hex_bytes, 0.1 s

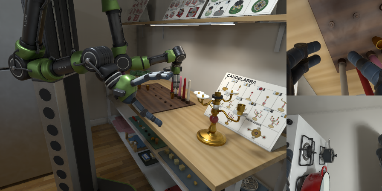R 52 193 471, 90 14 -42, 13 -99 -6, 126, tips 0 -75 146, 12 74 147, -12 74 147. L 217 380 1183, 1 100 -2, -2 2 100, 41, tips 0 29 145, 12 -29 147, -12 -29 146. Base. Camera 535, 0 36 93, 100 0 0

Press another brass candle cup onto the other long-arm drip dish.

8048018008008008000008008008008008008008008008007BB91C8657F57E8714AC2800800800800800800800800800800800800
